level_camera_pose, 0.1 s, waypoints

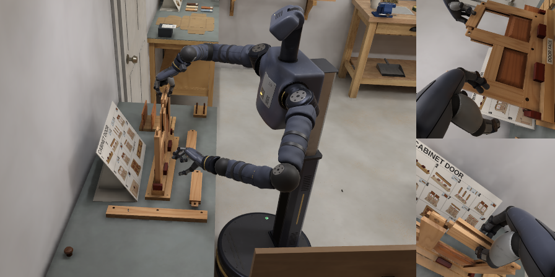R -157 919 1688, -1 100 -4, -100 -1 0, 17, tips 16 29 124, 24 61 126, 6 61 125, -10 43 56, -22 42 51. L -72 1068 1357, -77 63 6, 36 51 -78, 59, tips 15 -10 124, 24 -83 125, 7 -84 126, -10 -40 66, -21 -39 60. Base. Camera 1268, 3 56 82, 100 -5 0
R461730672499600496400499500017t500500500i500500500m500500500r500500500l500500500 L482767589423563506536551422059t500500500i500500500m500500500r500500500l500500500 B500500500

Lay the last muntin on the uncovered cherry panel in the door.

R461730672499600499400499500002t503518494i498488496m500493497r500500499l501499501 L482767589422563506535551421060t500501500i500499500
